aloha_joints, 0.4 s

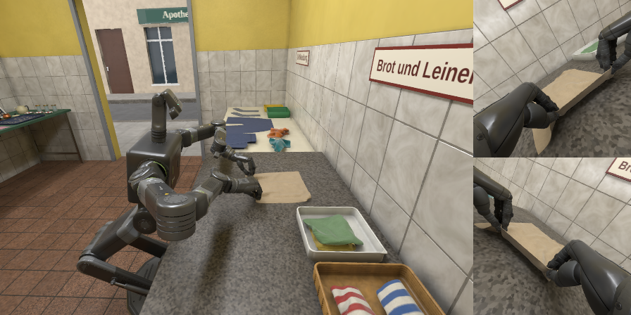R joints 122 60 -118 140 -157 48 -86, 469 -112 38, 35 30 -89, 84 31 44, 0, tips 13 42 124, 21 49 125, 5 49 126, -13 47 122, -28 49 109. L joints 99 48 -93 140 24 -71 91, 468 65 38, 38 -26 -89, -87 22 -44, 0, tips 15 -42 125, 22 -51 126, 6 -48 126, -12 -47 122, -28 -48 109. Torso joints 171. Base. Camera 382 -972 604, 1 91 -41, 100 -3 -3
[1.730, 0.846, -1.618, 2.440, 0.423, -1.235, 1.590, 0.00, 0.015, -0.042, 0.125, 0.022, -0.051, 0.126, 0.006, -0.048, 0.126, -0.012, -0.047, 0.122, -0.028, -0.048, 0.109, 2.125, 1.041, -2.059, 2.440, -2.744, 0.833, -1.498, 0.00, 0.013, 0.042, 0.124, 0.021, 0.049, 0.125, 0.005, 0.049, 0.126, -0.013, 0.047, 0.122, -0.028, 0.049, 0.109, 0.171, 0.000, 0.000, 0.000]

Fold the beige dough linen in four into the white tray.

[1.733, 0.839, -1.619, 2.437, 0.431, -1.242, 1.584, 0.00, 0.018, -0.067, 0.113, 0.019, -0.037, 0.120, 0.005, -0.043, 0.122, -0.012, -0.051, 0.122, -0.029, -0.052, 0.109, 2.123, 1.044, -2.060, 2.443, -2.746, 0.835, -1.497, 0.00, 0.020, 0.076, 0.106, 0.019, 0.029, 0.116, 0.005, 0.037, 0.120, -0.013, 0.047, 0.122, -0.028, 0.049, 0.109, 0.171, 0.000, 0.000, 0.000]
